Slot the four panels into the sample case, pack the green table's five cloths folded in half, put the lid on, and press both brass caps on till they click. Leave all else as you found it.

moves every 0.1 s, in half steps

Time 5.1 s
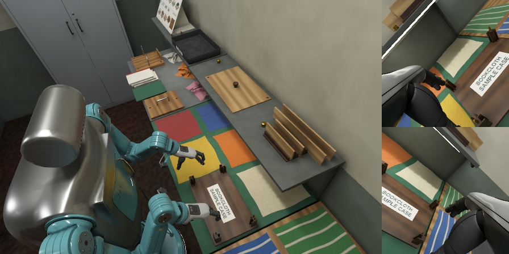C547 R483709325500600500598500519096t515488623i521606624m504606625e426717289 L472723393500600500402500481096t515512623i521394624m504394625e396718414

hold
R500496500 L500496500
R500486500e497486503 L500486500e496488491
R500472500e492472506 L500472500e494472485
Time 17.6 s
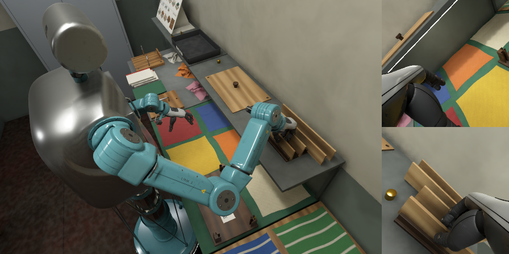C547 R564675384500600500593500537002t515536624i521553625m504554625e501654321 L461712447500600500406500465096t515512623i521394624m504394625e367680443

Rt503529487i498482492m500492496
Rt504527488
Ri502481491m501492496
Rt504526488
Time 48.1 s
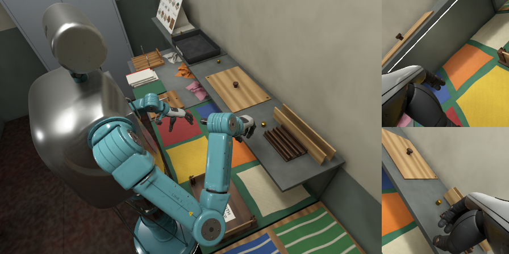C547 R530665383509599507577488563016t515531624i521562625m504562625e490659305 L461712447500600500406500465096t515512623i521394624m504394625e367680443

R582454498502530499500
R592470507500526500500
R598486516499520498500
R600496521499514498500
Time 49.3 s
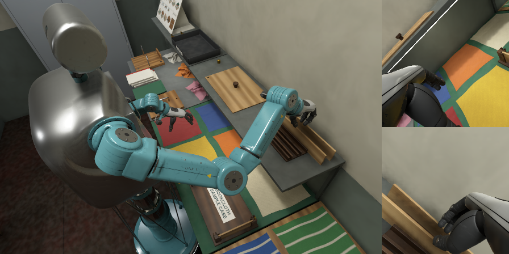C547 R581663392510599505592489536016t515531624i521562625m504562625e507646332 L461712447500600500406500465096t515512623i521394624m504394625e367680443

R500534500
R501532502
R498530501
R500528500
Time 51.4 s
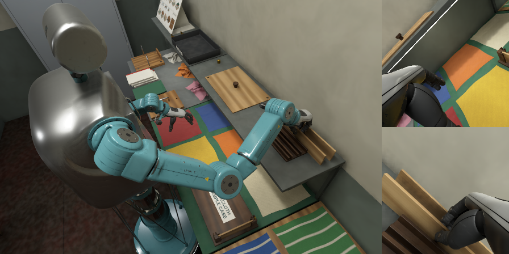C547 R581674392511599505592488537001t515539624i521555625m504555625e504650331 L461712447500600500406500465096t515512623i521394624m504394625e367680443

R500494500t503528487
R500486500
R500478500
R500472500
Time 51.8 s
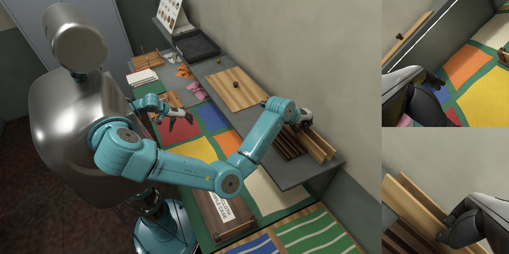C547 R581672392511599505592488537000t514539624i516554624m503554625e505649332 L461712447500600500406500465096t515512623i521394624m504394625e367680443

R500466500
R500460500
R497458499
R490460498
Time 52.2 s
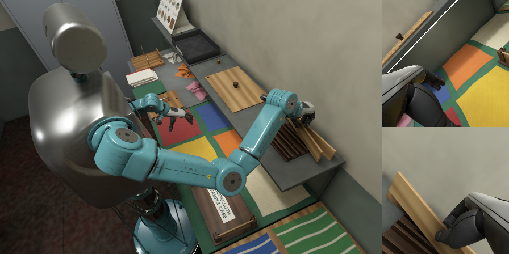C547 R581664392511599505592488537000t515539624i516555624m503553625e507646332 L461712447500600500406500465096t515512623i521394624m504394625e367680443

R465468489499500498500t502528487i503482492m502492496
R437480479501502497500
R418492469501502497500
R412500465501500497500i496486494m500490495
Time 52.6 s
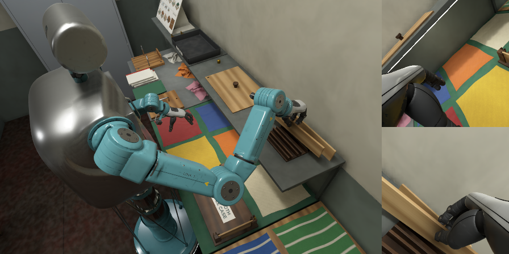C547 R570659388514599505592486536000t515539624i526552624m505555626e504650325 L461712447500600500406500465096t515512623i521394624m504394625e367680443

R410506466501500497500i494489495m499488494
R408510467
R407510465502500499500t504528487i496486493
R407510465501502497500e461520443
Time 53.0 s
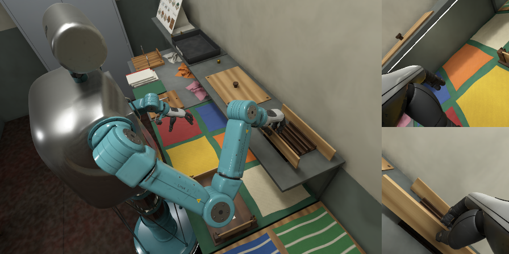C547 R550660381516598507592483536000t514539624i521554625m502555626e495658314 L461712447500600500406500465096t515512623i521394624m504394625e367680443

R407512465501502497500i499484492e460516445
R410516466
R418532469500500500500
R428552474
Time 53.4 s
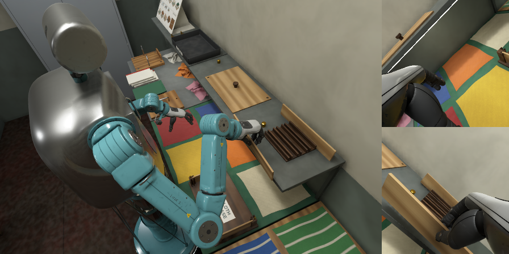C547 R531664374518598507592480535000t514539624i520555625m502554625e485661302 L461712447500600500406500465096t515512623i521394624m504394625e367680443

R446572479499500503500
R464584487
R477592492498500505500
R485596495498500505500
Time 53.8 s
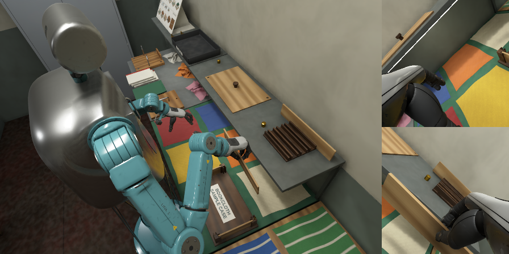C547 R523681371516598506592482535000t514539624i520555625m502554625e472665294 L461712447500600500406500465096t515512623i521394624m504394625e367680443

R492596497498500505500
R496596500498500505500
R499596503498500505500e472510501
R502596504e476510506
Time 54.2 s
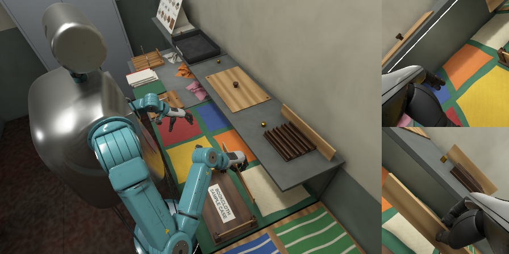C547 R521702370513599505593487535000t514539624i520555625m502554625e464667292 L461712447500600500406500465096t515512623i521394624m504394625e367680443

R507596506499500503500e481514512
R508594508e485518521
R510584509499500503500
R509572507
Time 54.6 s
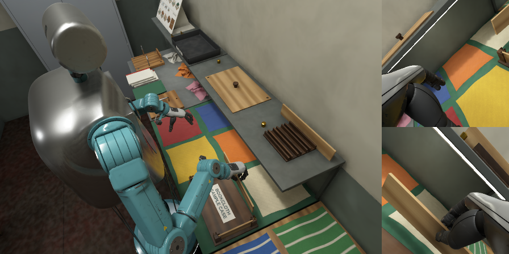C547 R523722372511599503593489535000t514539624i520555625m502554625e461671296 L461712447500600500406500465096t515512623i521394624m504394625e367680443

R507554506501500502500
R504536505
R503518503
hold
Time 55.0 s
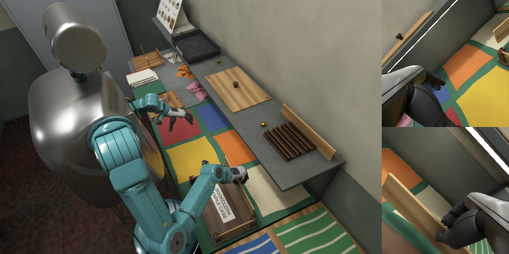C547 R524731373510599504593490535000t514539624i520555625m502554625e460673300 L461712447500600500406500465096t515512623i521394624m504394625e367680443

hold
hold
hold
R499502498500498500500
R499506498498496501500
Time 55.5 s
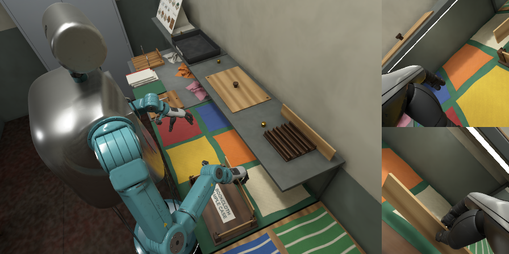C547 R524731373510599504593490536000t514539624i520555625m502554625e460673300 L461712447500600500406500465096t515512623i521394624m504394625e367680443

R497510499499494503500
R498512501499494503500
R500516500
R500520500500496500500
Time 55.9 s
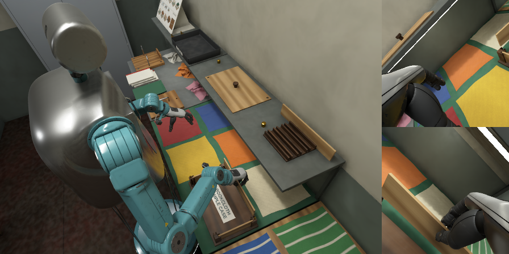C547 R524734373508600503591491539000t514539624i520555625m502554625e461672300 L461712447500600500406500465096t515512623i521394624m504394625e367680443

R500518500
R500514500
hold
R500502500
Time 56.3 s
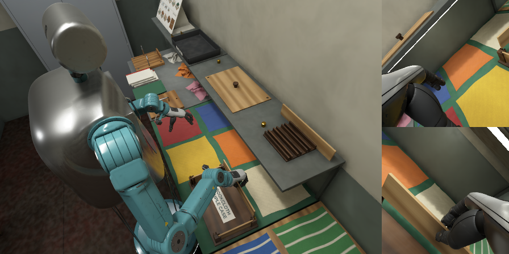C547 R524737373508600504591491540000t514539624i520555625m502554625e461673300 L461712447500600500406500465096t515512623i521394624m504394625e367680443

hold
R500500500
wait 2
R501502502
R501504502
R500506500
R498508501
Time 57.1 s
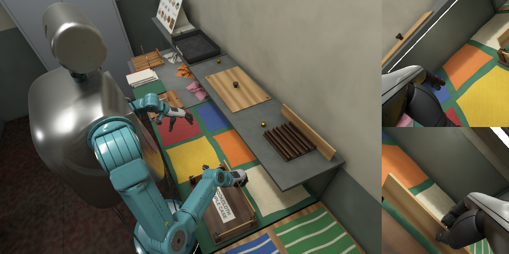C547 R524738373508600504591491540000t514539624i520555625m502554625e461673301 L461712447500600500406500465096t515512623i521394624m504394625e367680443

R498508501
R500510500
R500510500
R500506500
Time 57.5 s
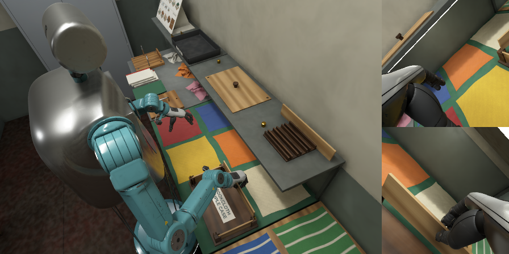C547 R524740373508600504591491540000t514539624i520555625m502554625e460673302 L461712447500600500406500465096t515512623i521394624m504394625e367680443

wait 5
R499500498
hold
hold
hold
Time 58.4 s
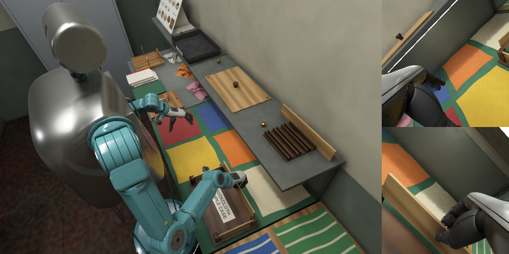C547 R524740373508600504591491540000t514539624i520555625m502554625e460673301 L461712447500600500406500465096t515512623i521394624m504394625e367680443

R500504500
R500510500
R500518500
R500522500
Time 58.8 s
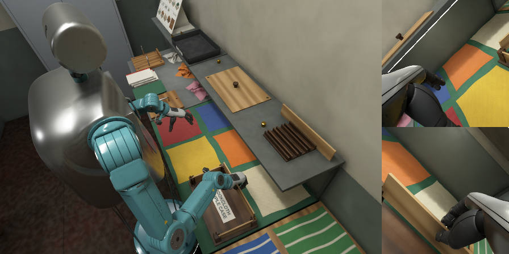C547 R524743373508600503591491540000t514539624i520555625m502554625e460674302 L461712447500600500406500465096t515512623i521394624m504394625e367680443

R500524500
R499526503
R500526500
R500526500
